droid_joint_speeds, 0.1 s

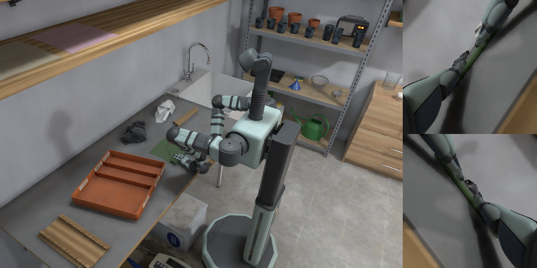R joints 80 6 40 114 64 91 19, 420 -70 819, 44 8 -89, 88 17 45, 24, tips 47 87 62, 22 119 83, 4 129 86, -15 121 82. L joints 87 2 31 116 43 88 8, 415 65 818, 42 -10 -90, -88 19 -43, 25, tips 47 -87 62, 22 -121 81, 3 -129 86, -15 -122 81. Torso joints 787. Base. Camera -281 1060 2039, 40 -67 -62, -85 -53 3

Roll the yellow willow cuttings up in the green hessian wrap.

[0.00, 0.00, 0.00, 0.00, 0.00, 0.00, 0.00, 0.71, 0.000, 0.000, 0.000, 0.002, 0.008, -0.013, 0.000, 0.000, 0.000, 0.000, 0.000, 0.000, 0.00, 0.00, 0.00, 0.00, 0.00, 0.00, 0.00, 0.69, 0.000, 0.000, 0.000, 0.000, 0.000, 0.000, 0.000, 0.000, 0.000, 0.000, 0.000, 0.000, 0.000, 0.000, 0.000, 0.00]
